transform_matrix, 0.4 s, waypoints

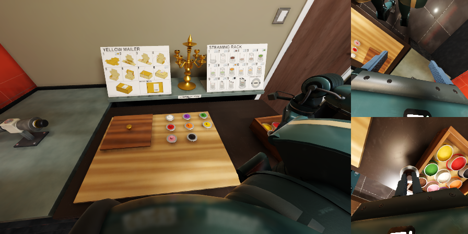R 162 -550 122, 1 0 -100, 38 -93 0, 14. L 263 235 419, 0 0 -100, 0 100 0, 110. Base. Head -30 42. Camera 102 -42 486, 64 -37 -67, -50 -87 0
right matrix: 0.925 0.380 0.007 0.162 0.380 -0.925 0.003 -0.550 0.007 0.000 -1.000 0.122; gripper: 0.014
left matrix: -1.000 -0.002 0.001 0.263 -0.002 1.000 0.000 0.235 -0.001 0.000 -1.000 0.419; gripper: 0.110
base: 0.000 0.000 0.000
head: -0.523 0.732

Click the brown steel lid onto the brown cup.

right matrix: 0.918 0.396 0.002 0.103 0.396 -0.918 -0.004 -0.604 0.001 0.005 -1.000 0.104; gripper: 0.000
head: -0.520 0.732
